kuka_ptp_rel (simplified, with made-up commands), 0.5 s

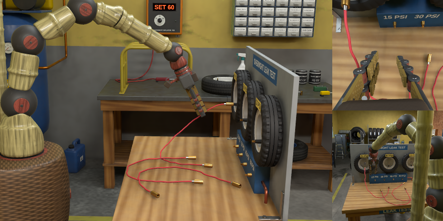R joints -7 11 39 70 -17 37 36, 769 38 195, 42 -13 -90, -31 -95 -1, 38. Torso joints 74. Camera 17 -1687 657, 32 92 -24, 95 -32 1

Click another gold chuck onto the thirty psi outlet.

PTP_REL {A1 4.01, A2 -3.04, A3 5.38, A4 8.62, A5 3.12, A6 -7.96, A7 -5.98}
